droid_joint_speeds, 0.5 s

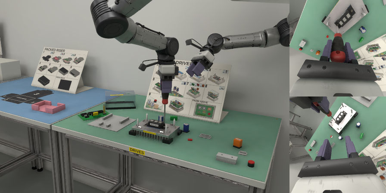R joints 36 32 -68 95 -99 50 -34, 428 -25 1107, -6 72 -69, 96 -14 -23, 42. L joints 50 37 -92 105 52 -74 -41, 388 149 1059, -2 0 -100, 91 -41 -1, 33. Torso joints 690. Base. Camera -542 782 1349, 83 -48 -28, -49 -87 1

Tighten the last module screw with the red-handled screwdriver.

[0.00, 0.00, 0.00, 0.00, 0.00, 0.00, 0.00, 0.56, 0.34, -0.05, -0.45, 0.00, 0.14, 0.23, -2.00, 0.79, 0.000, 0.000, 0.000, 0.000]
